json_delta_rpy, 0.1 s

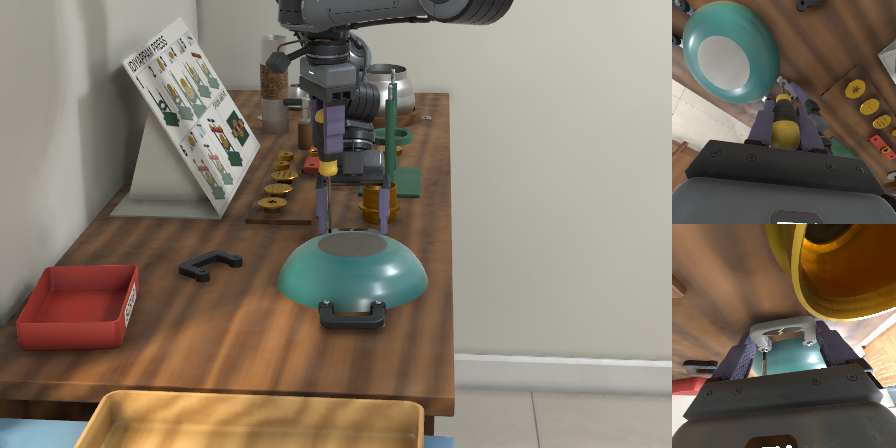R 70 -101 23, 26 43 -87, -86 51 0, 85. L 118 -93 175, 1 0 -100, -6 -100 0, 30. Base. Camera 904 1323 643, -46 -82 -35, -87 49 -1

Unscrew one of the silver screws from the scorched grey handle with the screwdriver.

{"right": {"grip": 0.80}, "left": {"position": {"x": -0.4, "y": -0.1, "z": -0.4}, "rotation": {"roll": 0.0, "pitch": 0.1, "yaw": 11.3}, "grip": 0.00}}
